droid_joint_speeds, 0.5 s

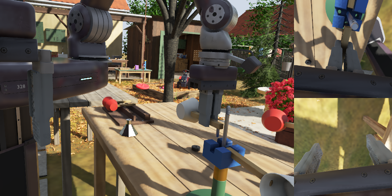R joints 13 2 23 127 0 28 10, 317 -249 262, 0 0 -100, 39 92 0, 94. L joints -5 27 20 103 1 30 145, 438 154 202, 0 -1 -100, -64 -77 1, 11. Torso joints 846. Base. Camera 536 -349 349, -45 87 -21, 89 46 5

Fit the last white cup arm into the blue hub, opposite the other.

[0.00, 0.00, 0.00, 0.00, 0.00, 0.00, 0.00, 0.00, -0.02, 0.09, 0.02, -0.05, -0.02, -0.05, 0.03, 1.00, 0.000, 0.000, 0.000, 0.000]
